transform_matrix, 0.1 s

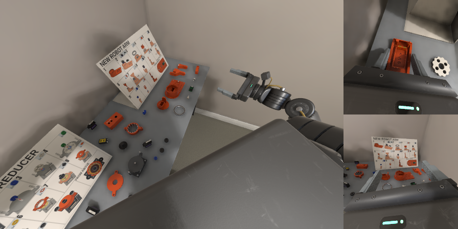R 427 -472 318, 91 42 -7, 42 -85 31, 110. L 244 685 19, 52 -57 -64, -74 -67 0, 57. Base. Camera 115 -31 714, 51 -25 -82, -44 -90 0
right matrix: -0.070 0.418 0.906 0.427 0.309 -0.854 0.418 -0.472 0.949 0.309 -0.070 0.318; gripper: 0.110
left matrix: 0.432 -0.740 0.515 0.244 -0.473 -0.673 -0.569 0.685 0.768 0.002 -0.641 0.019; gripper: 0.057
base: 0.000 0.000 0.000

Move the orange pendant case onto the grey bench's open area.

left matrix: 0.424 -0.752 0.505 0.235 -0.482 -0.660 -0.577 0.682 0.767 0.002 -0.642 0.048; gripper: 0.047
